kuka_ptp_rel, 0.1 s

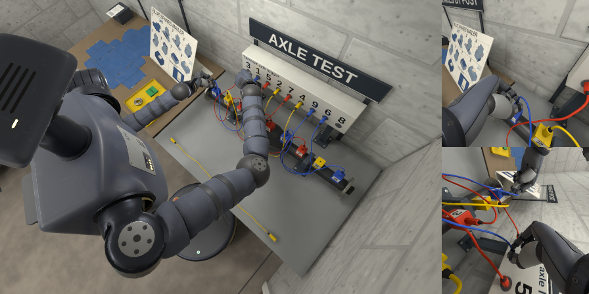R joints 64 -6 -88 56 75 -22 -73, 596 241 226, 68 29 -67, -38 92 0, 1, tips 17 33 124, 16 54 126, 6 43 74, -10 40 66, -21 39 59. L joints -17 14 7 117 -18 -55 96, 468 376 170, 65 -15 -74, -28 -96 -5, 0, tips 17 -37 124, 16 -57 125, 6 -44 74, -10 -40 66, -21 -39 59. Torso joints 914. Base. Camera 270 -334 1027, 7 42 -91, 88 -46 -14

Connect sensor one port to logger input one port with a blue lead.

R: PTP_REL {A1 -0.26, A2 -1.31, A3 1.14, A4 -2.94, A5 3.16, A6 -0.47, A7 -4.49}
R: GRIP(0.0)
R: SET_thumb({thumb_x -0.2, thumb_y 3.0, thumb_z -0.9})
R: SET_index({index_x 0.9, index_y -2.1, index_z -1.9})
R: SET_middle({middle_x 0.8, middle_y -0.6, middle_z -1.8})
R: SET_ring({ring_x 0.0, ring_y 0.0, ring_z -1.5})
R: SET_little({little_x -0.3, little_y 0.0, little_z -1.6})
L: PTP_REL {A1 0.41, A2 0.10, A3 -0.22, A4 -1.38, A5 -0.20, A6 0.44, A7 0.56}
L: SET_thumb({thumb_x 0.3, thumb_y -2.7, thumb_z -1.3})
L: SET_index({index_x 1.0, index_y 3.2, index_z -1.3})
L: SET_middle({middle_x 0.0, middle_y 0.0, middle_z -1.0})
L: SET_ring({ring_x 0.0, ring_y 0.0, ring_z -1.0})
L: SET_little({little_x 0.0, little_y 0.0, little_z -1.0})
